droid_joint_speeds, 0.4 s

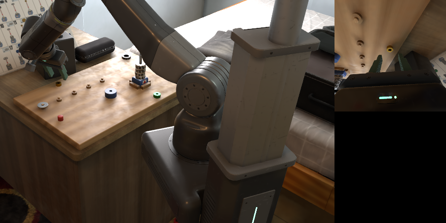R joints -39 64 72 -36 46 -75, 639 277 68, 32 -28 -91, 66 75 0, 46. Torso joints 453. Base. Camera -689 450 797, 75 -35 -55, -38 -92 6

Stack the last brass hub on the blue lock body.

[0.00, 0.07, 0.01, -0.04, -0.06, 0.06, 0.68, 0.000, 0.000, 0.000, 0.000]
